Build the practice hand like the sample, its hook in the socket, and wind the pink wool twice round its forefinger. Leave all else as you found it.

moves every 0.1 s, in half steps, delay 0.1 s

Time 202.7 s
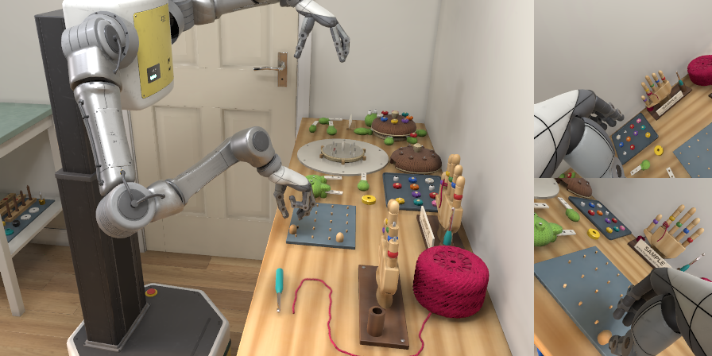C526 R515669540500600499600500510021t516532634i526570636m507569635r489544571e423634483 L534576591500600500402500522104t509510633i525388635m506387635r489387631e518543685

hold
hold
R498518501
R498538501
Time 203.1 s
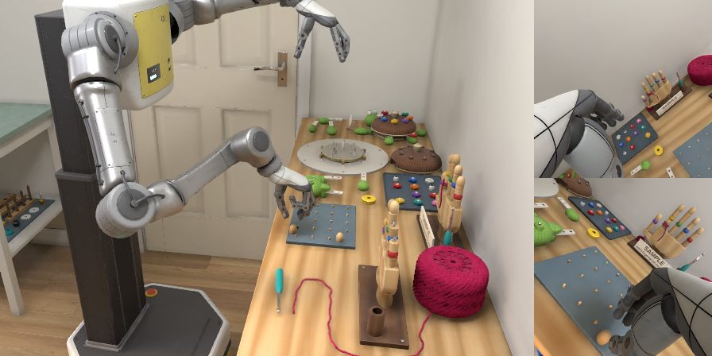C526 R515669540500600499600500510021t516532634i526570636m507569635r489544571e423634482 L534576591500600500402500522104t509510633i525388635m506387635r489387631e518543685

R498546501
R498542501
R498526501
R498512501t500501500i500498500m500499500
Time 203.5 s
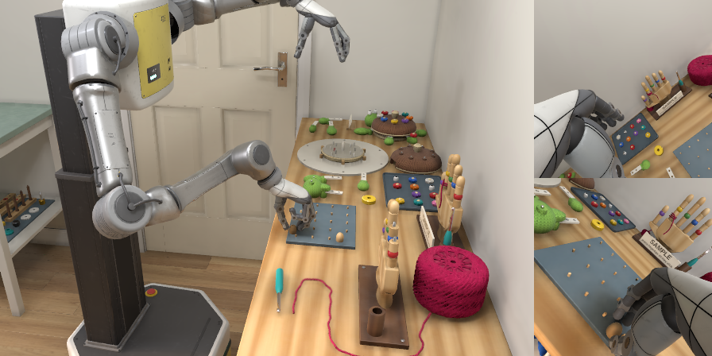C526 R515678540500600499600500510021t516532634i526570636m507569635r489544571e420636485 L534576591500600500402500522104t509510633i525388635m506387635r489387631e518543685

Rt501504500i500494500m500495500
R498502501
Rt501504500i500494500m500495500
Rt500499500i500499499m500495500
